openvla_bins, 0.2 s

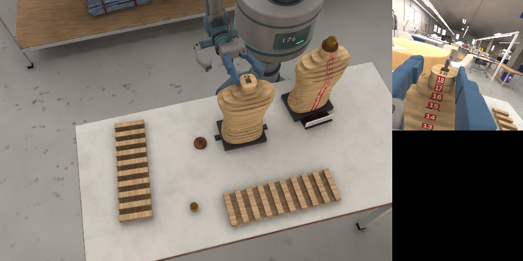R 134 -159 1145, 27 84 -47, -96 26 -9, 68. Base. Camera 1283, -5 -48 -88

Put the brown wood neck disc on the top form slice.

125 117 132 128 128 128 193 128 128 128
